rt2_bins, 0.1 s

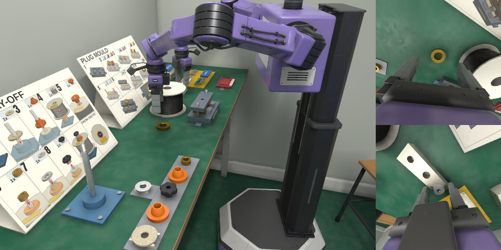R 456 -278 53, 0 0 -100, 72 -70 0, 50. L 515 106 103, 0 0 -100, 5 -100 0, 94. Base. Camera 340 1093 553, 6 -88 -48, -100 -6 -1

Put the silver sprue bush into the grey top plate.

0 128 128 128 128 128 128 120 128 128 128 128 128 128 0 128 128 128
